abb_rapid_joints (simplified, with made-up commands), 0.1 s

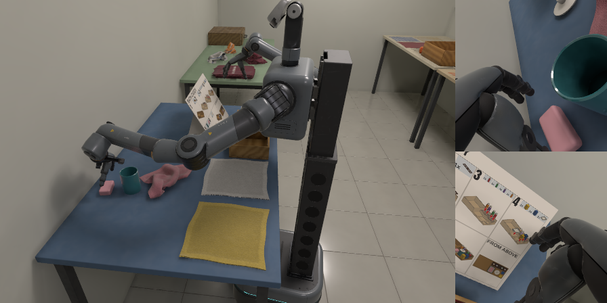R joints -36 58 53 136 76 -81 11, 371 -479 265, 0 0 -100, 100 0 0, 96, tips 17 -13 122, 29 106 123, 6 107 125, -18 107 121. L joints 48 47 -34 62 88 -62 -71, 713 309 78, 26 8 -96, -31 95 -1, 90, tips 17 7 124, 28 -100 125, 6 -100 125, -13 -40 67. Torso joints 659. Base. Camera -19 1136 789, 22 -82 -52, -97 -26 -1
T_ROB_R: MoveAbsJ [-35.6,57.8,53.0,135.9,76.2,-81.0,11.0], v10, fine, tool0;
T_ROB_R: g_MoveTo 96.0;
T_ROB_R: Set_thumb [16.8,-12.7,121.9];
T_ROB_R: Set_index [29.1,106.0,123.5];
T_ROB_R: Set_middle [5.6,107.0,124.6];
T_ROB_R: Set_ring [-18.0,106.8,121.1];
T_ROB_L: MoveAbsJ [47.6,47.1,-33.8,61.9,88.5,-62.2,-71.2], v10, fine, tool0;
T_ROB_L: g_MoveTo 89.8;
T_ROB_L: Set_thumb [17.2,6.7,123.7];
T_ROB_L: Set_index [28.4,-99.8,125.1];
T_ROB_L: Set_middle [5.6,-99.5,124.8];
T_ROB_L: Set_ring [-13.1,-40.2,66.6];
Set_torso [659.3];
Set_base [0.0,0.0,0.0];

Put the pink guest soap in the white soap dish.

T_ROB_L: MoveAbsJ [48.1,45.2,-34.1,58.3,88.2,-61.2,-73.1], v150, fine, tool0;
T_ROB_L: g_MoveTo 89.5;
T_ROB_L: Set_thumb [17.3,6.7,123.7];
T_ROB_L: Set_index [28.3,-99.7,125.1];
T_ROB_L: Set_middle [5.6,-99.7,124.8];
T_ROB_L: Set_ring [-13.2,-40.2,66.7];
Set_base [-0.1,0.0,0.0];
